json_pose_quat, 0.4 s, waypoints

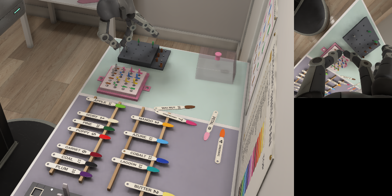R 476 160 104, 6 6 -100, 72 69 8, 3, tips 0 -15 176, 30 116 164, 0 11 178, -30 118 163. Base. Camera 799 -741 739, -18 71 -68, 96 26 3
{"arm": {"position": [0.476, 0.160, 0.104], "rotation": [0.016, 0.391, 0.919, 0.039], "gripper": 0.003, "thumb": [0.000, -0.015, 0.176], "index": [0.030, 0.116, 0.164], "middle": [0.000, 0.011, 0.178], "ring": [-0.030, 0.118, 0.163]}, "base": [0.000, 0.000, 0.000]}

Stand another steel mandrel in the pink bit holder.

{"arm": {"position": [0.474, 0.076, 0.100], "rotation": [0.015, 0.392, 0.919, 0.036], "gripper": 0.000, "thumb": [0.000, -0.013, 0.176], "middle": [0.000, 0.008, 0.177], "ring": [-0.030, 0.116, 0.165]}}
